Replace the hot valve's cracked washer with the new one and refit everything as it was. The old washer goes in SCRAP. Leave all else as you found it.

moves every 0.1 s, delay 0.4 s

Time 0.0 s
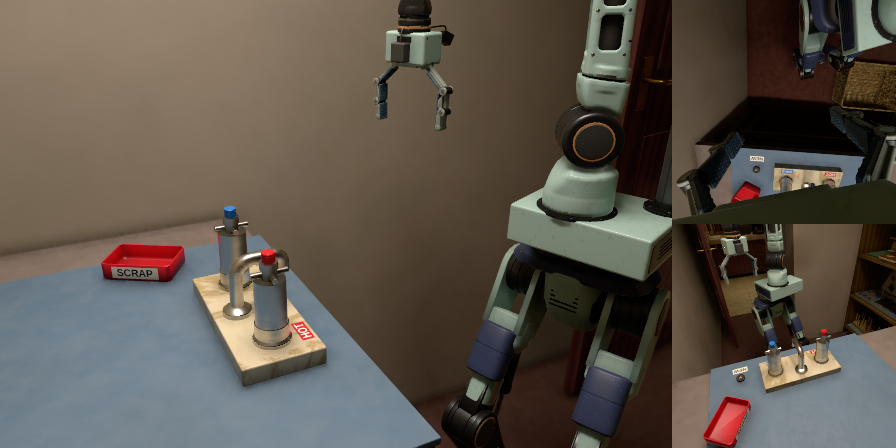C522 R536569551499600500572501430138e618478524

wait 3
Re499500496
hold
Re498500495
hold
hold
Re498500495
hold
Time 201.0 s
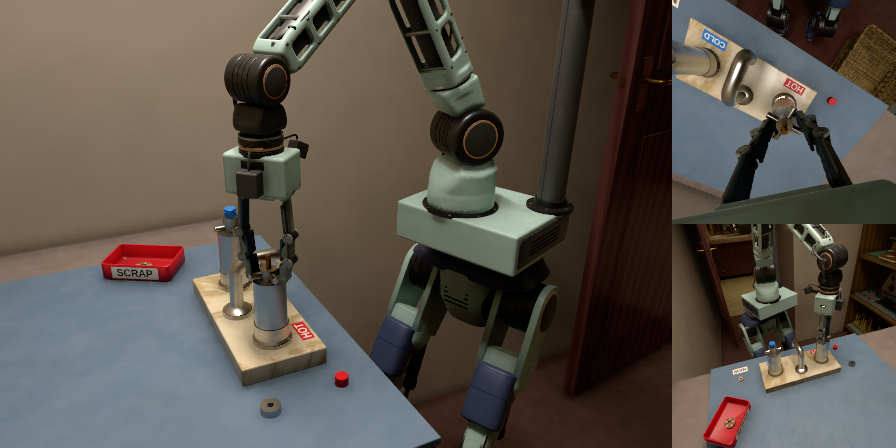C522 R472600452499600500594501466048e522488510

R501477478500491499500
R501496463500489499500
R502513454500487500500
R503526453500487500500
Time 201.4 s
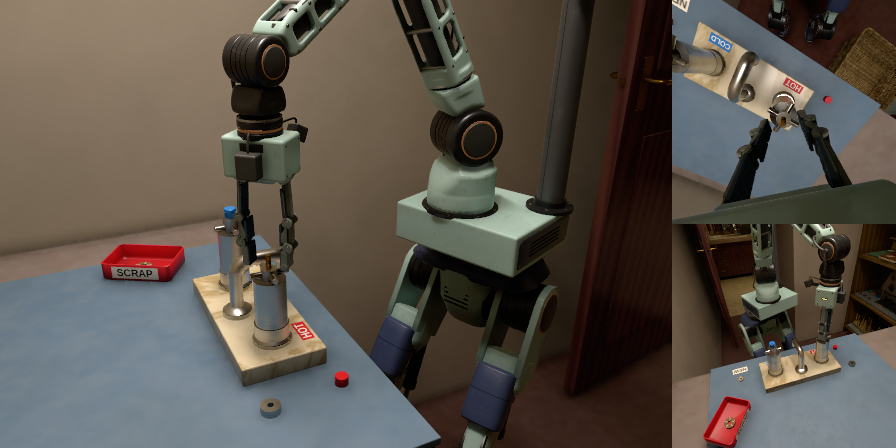C522 R473592451500600500595500468044e524487512

R503535459500487500500
R502542466499487500500
R501547473499487501500
R501551480499487501500
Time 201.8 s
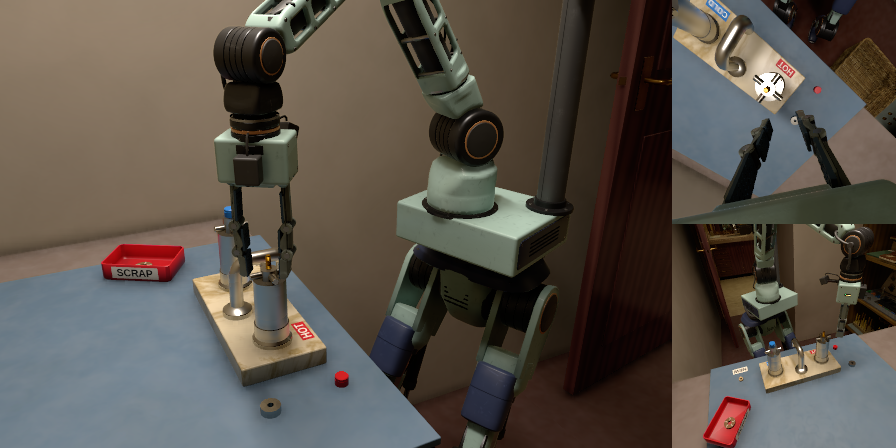C522 R474592434501600500599500486043e519491506

R501548487499487500500
R500540494499487500500
R500526498499490501500
R500512500499495501500
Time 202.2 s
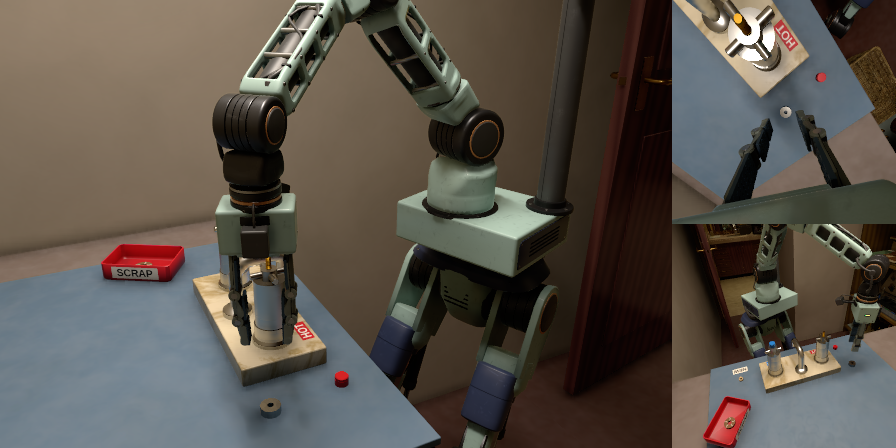C522 R475611420500600501600500505043e509503493

hold
hold
hold
R500511500
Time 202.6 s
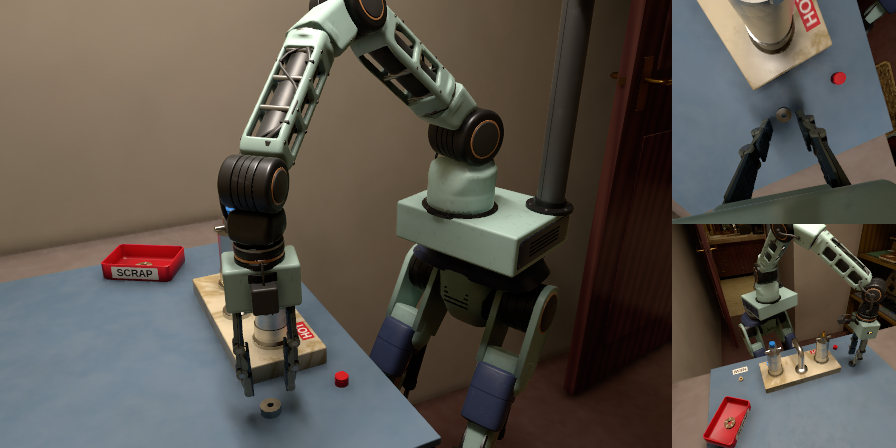C522 R475626418500600501598500522043e504511487

R500521500
R500523500e492512496
R501516500
R501509501
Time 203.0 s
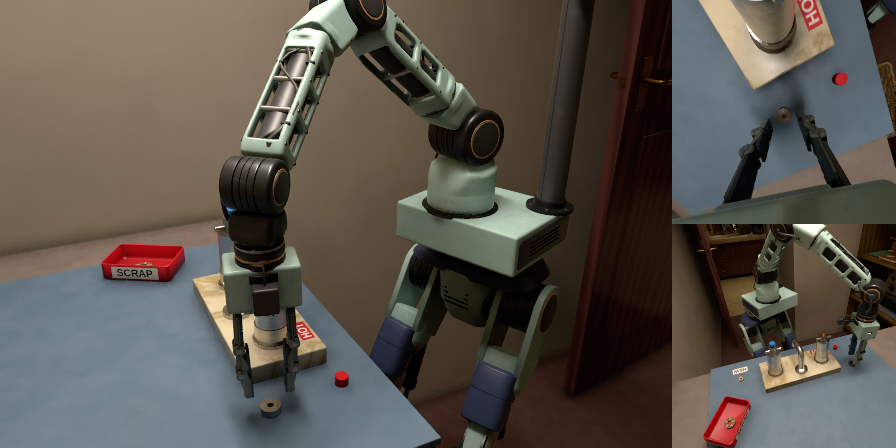C522 R475626418500600500598500522043e504511487

hold
hold
R500499500500500500489
hold
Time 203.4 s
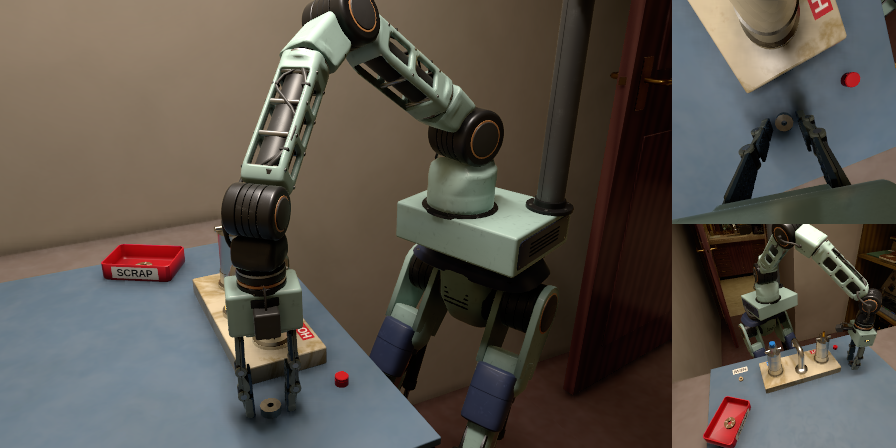C522 R475635418500600500598500522043e501515485

hold
hold
R499500500500500500467
hold
hold
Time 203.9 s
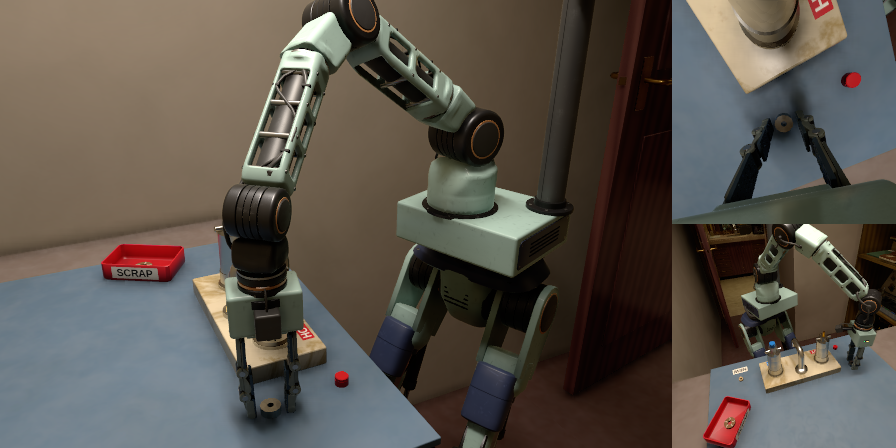C522 R475635418500600500598500522036e501515485

hold
hold
hold
hold
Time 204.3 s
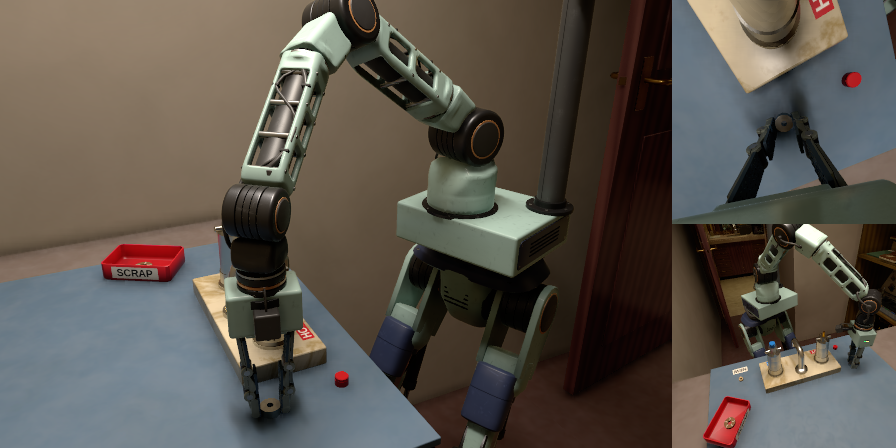C522 R475635418500600500598500522027e501515485

hold
R500487500
R500473500500498500500
R500459502500491500500
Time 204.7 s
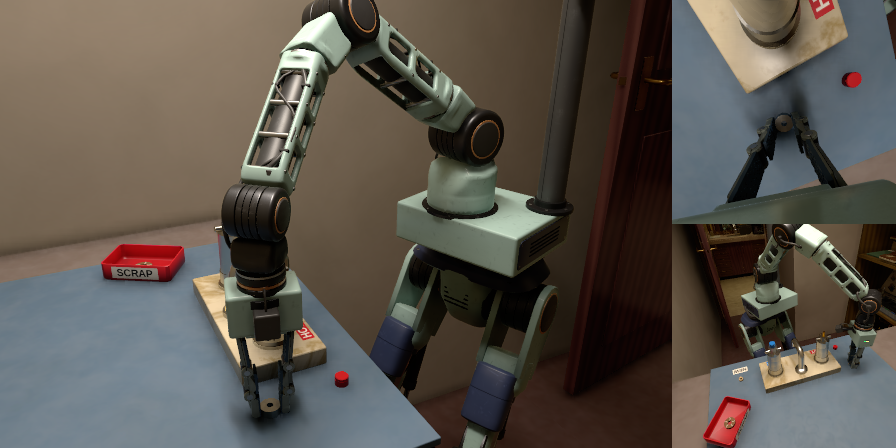C522 R475635418500600500598500522026e501515485

R500453504500484499500
R500450508500481499500
R499451512500480500500
R499454518500480500500
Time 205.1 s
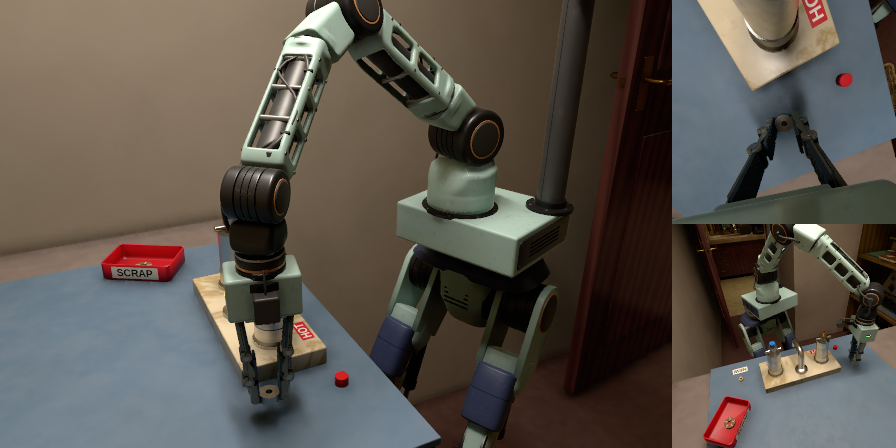C522 R475627418500600500597500525026e502513487

R499457524501481499500
R498461531501481499500
R497467536500481500500
R497474542500481500500
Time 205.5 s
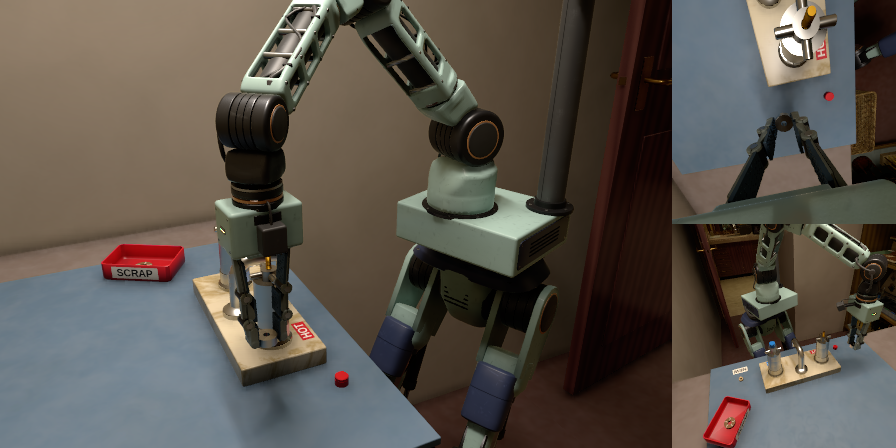C522 R474605422499600499586501552026e507504496

R498483544500481499500e515484532
R498495537501481499500e509490526
R498503528501479499500
R499505514501470500500
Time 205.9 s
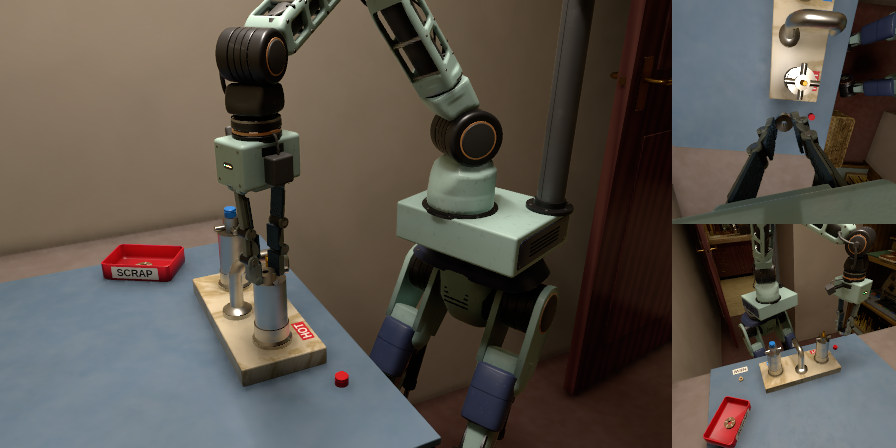C522 R474591434499600500570501572026e513494509

R500502504500460500500
R500500500500456500500
R499500500500459500500
R500500500499475500500
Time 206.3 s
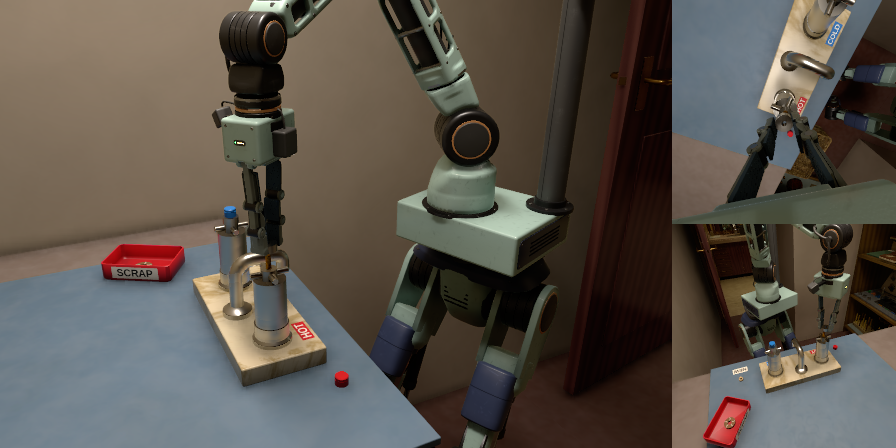C522 R472587452500600500540500592026e518489520

R500500499499491500500
hold
hold
R500507501
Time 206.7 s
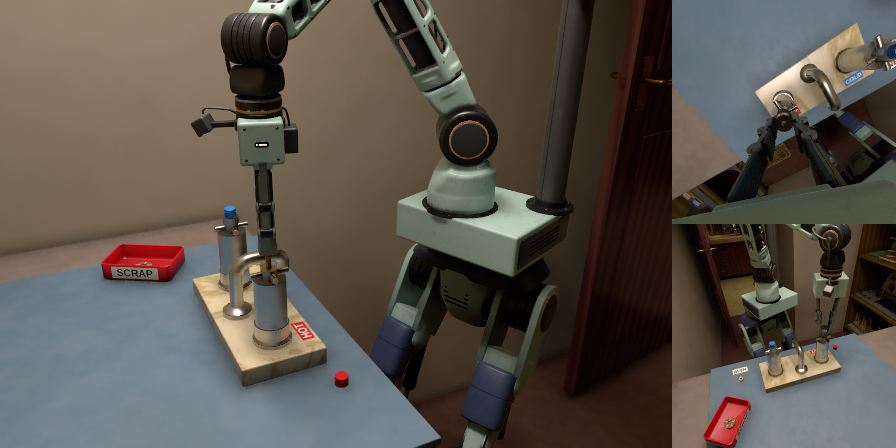C522 R472588452500600500481500598026e515491524

R500512501
R500509500
hold
hold
